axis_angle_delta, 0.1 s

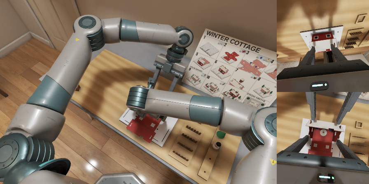R 484 156 82, 34 5 -94, 16 -99 0, 126. L 560 170 136, -49 -7 -87, 15 -99 0, 70. Base. Camera 212 -34 759, 39 38 -84, 67 -74 -2

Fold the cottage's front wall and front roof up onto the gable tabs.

right position: -5.4 -0.9 -0.5; rotation: -0.11 0.99 -0.04 0.6
left position: -1.9 3.5 3.2; rotation: 0.20 -0.81 0.55 3.7
base: 0.0 0.0 0.0
